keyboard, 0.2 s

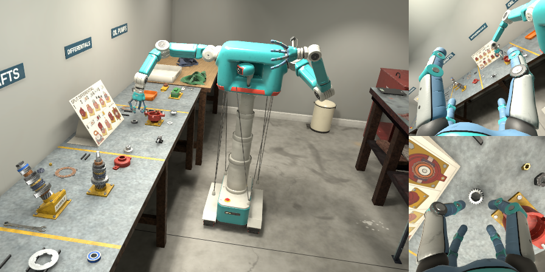R -388 858 2134, -14 99 2, 97 14 -20, 58, tips 0 -35 123, 35 0 123, 0 36 123, -35 0 123. L 390 391 1866, -98 14 15, 13 -12 98, 126, tips 0 73 123, 73 0 123, 0 -73 123, -73 0 123. Base. Camera 957, 3 43 90, 100 -6 0

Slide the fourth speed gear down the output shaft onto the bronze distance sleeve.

R> a12 f10 w6 k1 l6
